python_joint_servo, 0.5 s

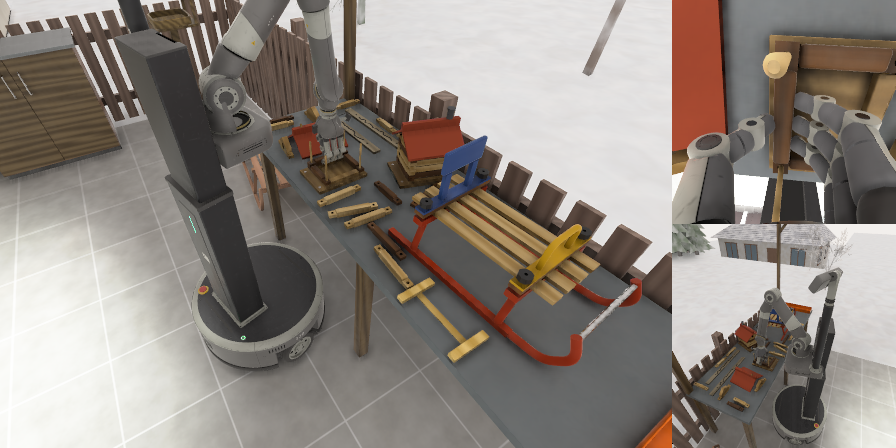R joints 21 34 9 136 -10 11 93, 411 -59 60, 2 7 -100, -21 -98 -7, 17, tips 0 -22 175, 30 18 178, 0 18 178, -30 18 178. Torso joints 791. Base. Camera -408 -986 867, 49 53 -69, 72 -69 -2
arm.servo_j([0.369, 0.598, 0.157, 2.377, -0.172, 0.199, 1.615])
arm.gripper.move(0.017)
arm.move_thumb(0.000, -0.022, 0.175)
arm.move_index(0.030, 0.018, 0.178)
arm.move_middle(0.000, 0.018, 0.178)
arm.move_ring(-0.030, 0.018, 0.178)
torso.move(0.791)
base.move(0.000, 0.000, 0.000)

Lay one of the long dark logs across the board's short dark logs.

arm.servo_j([0.370, 0.602, 0.160, 2.375, -0.171, 0.198, 1.615])
arm.gripper.move(0.021)
arm.move_thumb(0.000, -0.025, 0.175)
arm.move_index(0.030, 0.021, 0.178)
arm.move_middle(0.000, 0.021, 0.178)
arm.move_ring(-0.030, 0.021, 0.178)
